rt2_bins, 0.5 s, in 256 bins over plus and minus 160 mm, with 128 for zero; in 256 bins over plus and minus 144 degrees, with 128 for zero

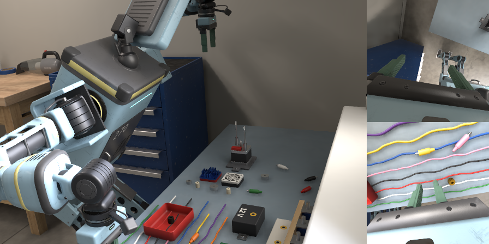R 354 -578 39, 0 0 -100, -10 -100 0, 28. L 309 417 342, 0 0 -100, 0 -100 0, 110. Base. Camera 782 -1174 599, -34 88 -33, 94 33 -9

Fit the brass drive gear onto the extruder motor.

0 116 86 117 128 128 128 190 128 128 128 128 128 128 0 128 128 128
